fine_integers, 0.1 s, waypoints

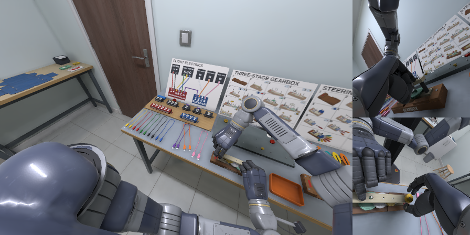R 441 -41 82, 0 0 -100, -88 47 0, 30, tips 15 24 125, 24 69 125, 7 69 125, -10 40 66, -22 39 60. L 431 -150 70, 80 26 -54, -51 -18 -84, 0, tips 21 -44 80, 17 -48 124, 6 -43 74, -10 -40 66, -22 -38 60. Base. Camera 106 34 573, 64 31 -70, 43 -90 0
44054,-4078,8178,-16223,26896,26,3005,1500,2420,12473,2373,6922,12526,669,6927,12525,-1004,4031,6600,-2158,3880,5985,43143,-15016,7022,-18134,12956,-7235,0,2076,-4372,8034,1707,-4821,12450,625,-4306,7422,-987,-4042,6621,-2230,-3831,6007,0,0,0

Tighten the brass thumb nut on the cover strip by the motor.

44135,-4063,8223,-16110,26958,-21,3069,1471,2394,12478,2367,6839,12526,672,6929,12526,-1011,4039,6529,-2137,3878,5991,43243,-14729,6357,-18178,13038,-7108,0,2143,-4445,8093,1910,-3639,11939,607,-4282,7482,-994,-4062,6605,-2240,-3856,6060,-2,-15,-4
